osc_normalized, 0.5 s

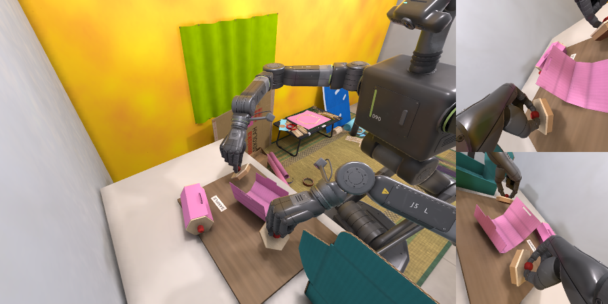R 633 -88 74, 9 14 -99, 66 74 17, 5, tips 15 31 124, 17 58 126, 7 45 62, -10 43 55, -22 42 51. L 632 191 86, 32 9 -94, -91 31 -28, 6, tips 15 -31 124, 16 -58 125, 7 -45 63, -10 -43 56, -22 -42 51. Base. Camera 820 456 576, -22 -77 -60, -95 32 -6

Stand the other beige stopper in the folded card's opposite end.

[0.087, 0.081, -0.043, 0.510, 0.556, -0.308, 1.00, 0.000, 0.000, 0.000, 0.000, 0.000, 0.000, 0.000, 0.000, 0.000, 0.000, 0.000, 0.000, 0.000, 0.000, 0.000, -0.225, -0.115, 0.048, -0.652, 0.076, 0.451, 1.00, 0.000, 0.000, 0.000, 0.000, 0.000, 0.000, 0.000, 0.000, 0.000, 0.000, 0.000, 0.000, 0.000, 0.000, 0.000, 0.000, 0.000, 0.000]
